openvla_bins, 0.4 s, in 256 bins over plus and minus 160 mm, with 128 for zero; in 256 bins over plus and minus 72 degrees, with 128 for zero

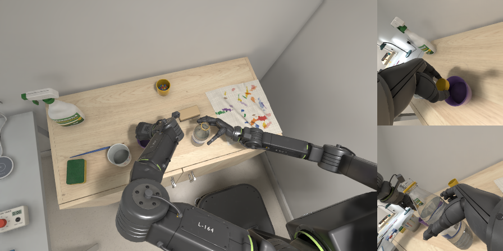R 63 24 883, -93 35 -9, -36 -89 26, 81, tips 13 -11 103, 18 89 104, 3 89 105, -11 90 102, -23 86 87. L -161 31 865, -10 32 94, 94 34 -2, 16, tips 12 -19 104, 12 -57 105, 5 -38 52, -9 -36 47, -18 -35 43. Camera 956, 10 -32 -94

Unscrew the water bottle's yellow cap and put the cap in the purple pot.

189 103 125 128 128 128 255 128 128 128 127 127 129 128 128 128 128 128 128 128 128 128 128 128 128 128 128 128 3 129 127 128 128 128 128 128 128 128 128 128 128 128 128 128
